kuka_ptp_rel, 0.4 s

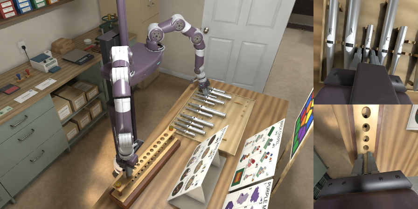R joints 54 62 23 59 -3 33 34, 353 -595 166, 1 -5 -100, 100 8 0, 15. L joints 36 68 47 61 -43 -21 7, 423 385 29, 42 0 -91, 0 -100 0, 26. Torso joints 974. Base. Camera 810 -1109 1147, -38 67 -63, 87 49 0

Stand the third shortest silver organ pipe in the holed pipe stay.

R: PTP_REL {A1 0.02, A2 0.47, A3 -0.06, A4 -0.32, A5 -0.04, A6 -0.02, A7 0.02}
R: GRIP(34.2)
L: PTP_REL {A1 0.10, A2 0.04, A3 -0.17, A4 0.22, A5 -0.41, A6 -0.14, A7 0.38}
L: GRIP(6.1)
